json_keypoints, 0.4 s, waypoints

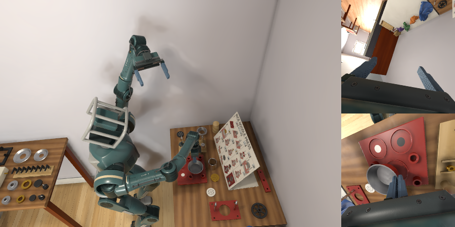R 503 39 866, -1 -23 -97, 0 97 -23, 3. L 346 18 1596, 33 -86 -39, 91 40 -10, 110. Base. Camera 457 -759 2212, -6 68 -73, 99 -3 -10
{"right": {"points": [504.0, 66.9, 983.0, 503.2, 28.0, 868.9, 503.2, 50.1, 863.6]}, "left": {"points": [306.6, 121.8, 1642.3, 405.6, 44.2, 1589.4, 286.9, -7.2, 1602.5]}, "base": [0.0, 0.0, 0.000]}

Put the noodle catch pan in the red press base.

{"right": {"points": [505.3, 90.4, 969.8, 504.8, 53.0, 855.3, 504.8, 72.6, 850.7]}, "left": {"points": [306.8, 121.8, 1641.9, 405.9, 44.2, 1589.1, 287.2, -7.2, 1602.0]}, "base": [-0.3, 0.0, 0.000]}
